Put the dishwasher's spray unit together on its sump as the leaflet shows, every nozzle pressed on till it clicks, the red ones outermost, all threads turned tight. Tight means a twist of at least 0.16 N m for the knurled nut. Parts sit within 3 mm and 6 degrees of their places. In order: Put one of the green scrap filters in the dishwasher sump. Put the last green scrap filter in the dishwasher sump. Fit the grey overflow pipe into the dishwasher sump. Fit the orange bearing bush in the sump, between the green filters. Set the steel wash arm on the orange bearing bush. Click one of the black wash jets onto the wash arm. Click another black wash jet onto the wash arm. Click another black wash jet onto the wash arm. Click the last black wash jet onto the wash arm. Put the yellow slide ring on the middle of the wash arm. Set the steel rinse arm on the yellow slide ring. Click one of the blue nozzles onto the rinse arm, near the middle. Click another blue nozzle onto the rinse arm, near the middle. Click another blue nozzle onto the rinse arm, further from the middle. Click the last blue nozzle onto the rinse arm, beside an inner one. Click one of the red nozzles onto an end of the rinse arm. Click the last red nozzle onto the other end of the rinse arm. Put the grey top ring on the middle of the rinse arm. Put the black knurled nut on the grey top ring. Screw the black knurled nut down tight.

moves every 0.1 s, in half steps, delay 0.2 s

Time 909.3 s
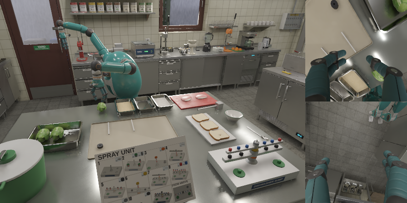C526 R263592776501600501560500420126t500425646i512574647m488574647e328558811 L406643556500600492409503541048t500533645i512468647m488468647e458604613

B539494512
B537495511
B534495511
B530495510
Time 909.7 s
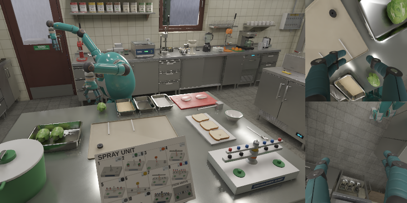C526 R246592761501600501563500422126t500425646i512574647m488574647e309558798 L398643547500600492407503538048t500533645i512468647m488468647e447604606

B527496508
B524496507
B520496506
B517497505
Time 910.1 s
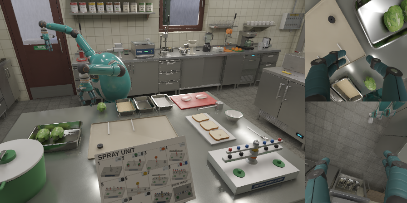C526 R234592751501600501565500424126t500425646i512574647m488574647e295558789 L392643541501600492406503535048t500533645i512468647m488468647e439604601

B514498504
B510499504
B506499502
hold
